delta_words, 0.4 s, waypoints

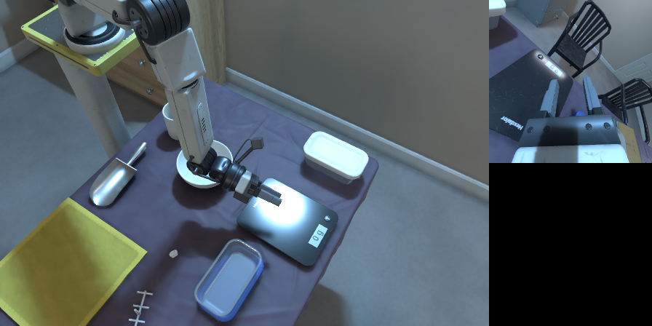R 76 723 403, 89 27 -36, -8 -70 -71, 38. Camera 1557, 1 82 57, 100 -1 0

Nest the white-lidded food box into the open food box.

R right 33 down 1 away 39 tipnear 16 ccw 20 tipright 3
